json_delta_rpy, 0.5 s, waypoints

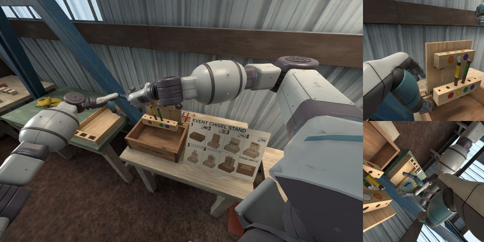R 669 -148 444, 97 -20 -10, 14 90 -40, 18, tips 21 39 153, 29 77 155, 6 77 154. L 809 -77 260, -30 -56 -77, -53 77 -36, 69, tips 21 -13 153, 30 -102 154, 6 -103 154. Base. Head -32 44. Camera 119 -43 737, 61 -38 -69, -53 -85 0

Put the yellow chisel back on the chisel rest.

{"right": {"position": {"x": -2.2, "y": 3.0, "z": -113.9}, "rotation": {"roll": 8.7, "pitch": -9.7, "yaw": -26.6}, "thumb": {"thumb_x": 0.1, "thumb_y": 0.0, "thumb_z": -0.1}, "index": {"index_x": 0.5, "index_y": 0.1, "index_z": 0.6}}, "left": {"position": {"x": 0.3, "y": -0.2, "z": -1.2}, "thumb": {"thumb_x": -0.1, "thumb_y": 0.3, "thumb_z": 0.0}, "index": {"index_x": 0.0, "index_y": -0.1, "index_z": 0.0}, "middle": {"middle_x": 0.1, "middle_y": -0.6, "middle_z": 0.0}}}
